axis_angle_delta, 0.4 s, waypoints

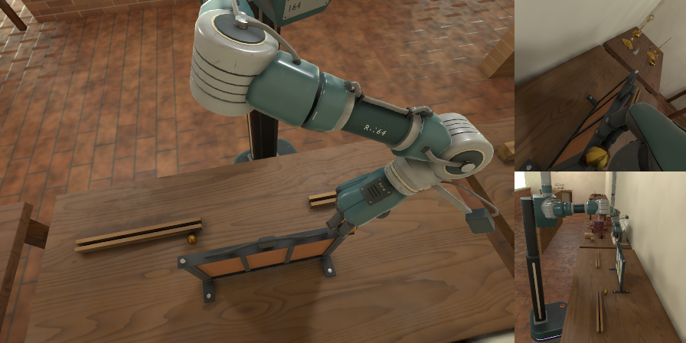R 577 -171 274, 0 -1 -100, -15 -99 1, 21, tips 14 28 124, 24 63 125, 7 65 125, -10 43 55, -22 42 50. Base. Camera 639 -394 775, -45 21 -87, 48 88 -3

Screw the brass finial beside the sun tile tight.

position: -0.1 -0.1 0.1; rotation: -0.01 0.01 -1.00 34.8; gripper: 0.6; thumb: 0.3 1.5 -0.4; index: -0.1 -0.6 -0.2; middle: 0.0 -0.7 -0.3; ring: 0.0 0.0 0.0; little: 0.0 0.0 0.0
base: 0.0 0.0 0.0
